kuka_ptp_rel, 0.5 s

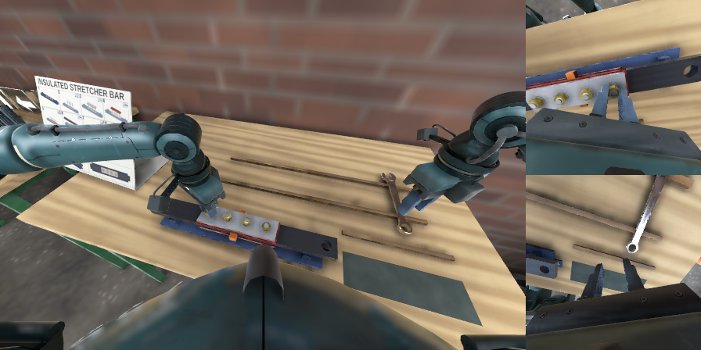R joints 82 82 -73 129 -86 97 -148, 330 -330 127, 0 0 -100, 26 -97 0, 34. L joints 90 44 -92 125 89 -89 -138, 352 137 82, 0 1 -100, 63 78 1, 18. Torso joints 375. Base. Head 0 46. Camera 109 0 454, 70 0 -72, 0 -100 0

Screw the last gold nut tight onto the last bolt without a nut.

R: PTP_REL {A1 -0.06, A2 0.06, A3 -0.04, A4 0.07, A5 -0.07, A6 -0.09, A7 0.01}
L: PTP_REL {A1 0.46, A2 0.03, A3 -0.63, A4 -0.04, A5 0.37, A6 0.41, A7 -23.81}
L: GRIP(27.9)
